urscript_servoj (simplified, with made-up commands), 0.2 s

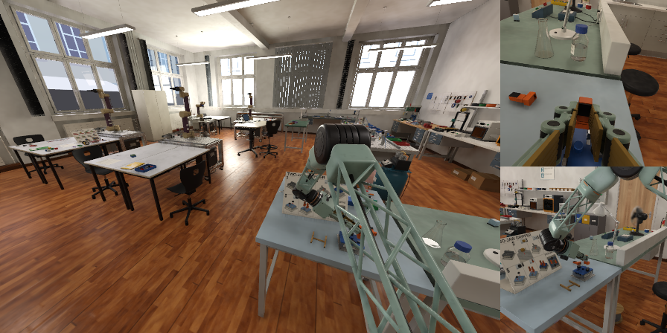R joints -9 57 84 122 -77 -38, 877 -154 126, -13 -85 -50, -99 15 1, 18. Torso joints 143. Base. Camera 70 231 761, 90 21 -38, 23 -97 0
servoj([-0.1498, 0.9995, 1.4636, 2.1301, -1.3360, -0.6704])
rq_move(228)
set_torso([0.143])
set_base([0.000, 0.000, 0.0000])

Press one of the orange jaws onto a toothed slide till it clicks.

servoj([-0.1505, 1.0026, 1.4611, 2.1279, -1.3411, -0.6685])
rq_move(255)
set_base([0.000, 0.000, 0.0003])
